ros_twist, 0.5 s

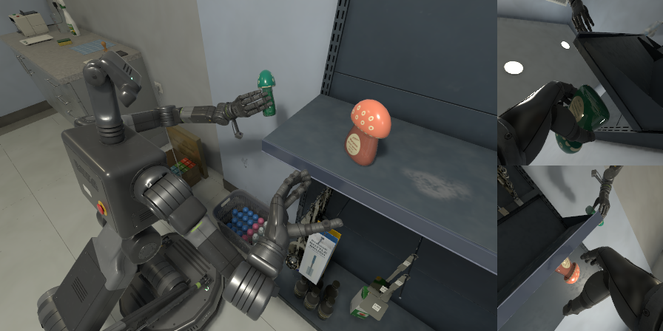R 245 -547 1094, 84 -48 25, 51 86 -4, 96, tips 15 -12 123, 21 106 124, 4 106 125, -13 107 122, -28 104 102. L 523 -202 1081, 65 -64 40, 76 53 -38, 78, tips 15 0 125, 21 -95 125, 4 -91 126, -12 -91 122, -27 -92 108. Camera -73 -642 1501, 52 48 -70, 65 -76 -3

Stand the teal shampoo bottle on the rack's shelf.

right_twist: {linear: {x: 0.000, y: 0.000, z: 0.000}, angular: {x: 0.00, y: 0.00, z: 0.00}}
right_gripper: {position: 0.096}
right_thumb: {thumb_x: 0.000, thumb_y: 0.000, thumb_z: 0.000}
right_index: {index_x: 0.000, index_y: 0.000, index_z: 0.000}
right_middle: {middle_x: 0.000, middle_y: 0.000, middle_z: 0.000}
right_ring: {ring_x: 0.000, ring_y: 0.000, ring_z: 0.000}
right_little: {little_x: 0.000, little_y: 0.000, little_z: 0.000}
left_twist: {linear: {x: -0.070, y: -0.132, z: 0.177}, angular: {x: 0.40, y: -0.30, z: -0.09}}
left_gripper: {position: 0.063}
left_thumb: {thumb_x: 0.000, thumb_y: 0.000, thumb_z: 0.000}
left_index: {index_x: 0.000, index_y: 0.000, index_z: 0.000}
left_middle: {middle_x: 0.000, middle_y: 0.000, middle_z: 0.000}
left_ring: {ring_x: 0.000, ring_y: 0.000, ring_z: 0.000}
left_little: {little_x: 0.000, little_y: 0.000, little_z: 0.000}
